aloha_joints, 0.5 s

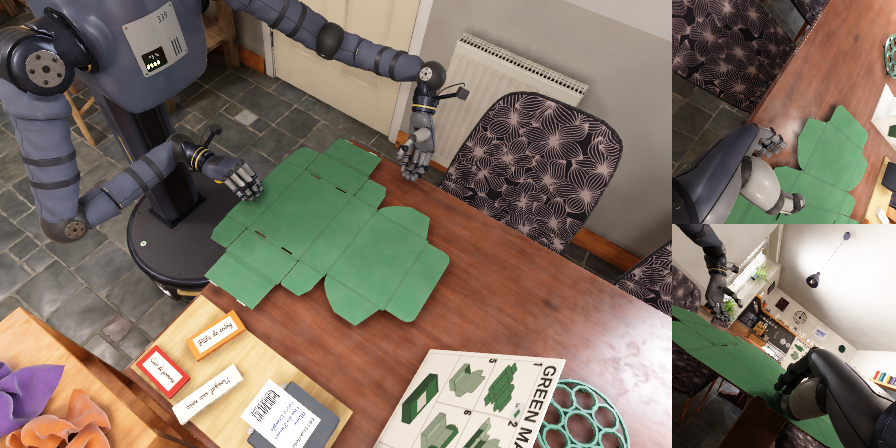R joints 13 28 -87 119 -73 -81 88, 366 -13 763, 76 9 -64, 64 7 77, 0, tips 15 39 124, 21 54 126, 4 53 126, -13 51 122, -28 54 109. L joints 45 35 -24 65 80 -79 74, 647 238 838, -2 -96 -29, -50 -24 83, 69, tips 15 -5 125, 21 -89 125, 4 -89 125, -12 -90 122, -27 -88 109. Torso joints 611. Base. Camera 865 -444 1612, -28 47 -84, 81 59 6
[0.785, 0.608, -0.419, 1.129, 1.392, -1.386, 1.295, 0.72, 0.015, -0.005, 0.125, 0.021, -0.089, 0.125, 0.004, -0.089, 0.125, -0.012, -0.090, 0.122, -0.027, -0.088, 0.109, 0.218, 0.491, -1.520, 2.080, -1.276, -1.419, 1.539, 0.00, 0.015, 0.039, 0.124, 0.021, 0.054, 0.126, 0.004, 0.053, 0.126, -0.013, 0.051, 0.122, -0.028, 0.054, 0.109, 0.611, 0.000, 0.000, 0.000]

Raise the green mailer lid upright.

[0.720, 0.508, -0.268, 0.964, 1.564, -1.300, 1.325, 0.74, 0.015, -0.004, 0.125, 0.021, -0.090, 0.125, 0.004, -0.090, 0.125, -0.012, -0.091, 0.122, -0.028, -0.092, 0.108, 0.206, 0.485, -1.520, 1.986, -1.300, -1.393, 1.625, 0.00, 0.017, 0.057, 0.119, 0.020, 0.042, 0.122, 0.004, 0.046, 0.123, -0.013, 0.051, 0.122, -0.028, 0.053, 0.109, 0.611, 0.000, 0.000, 0.000]
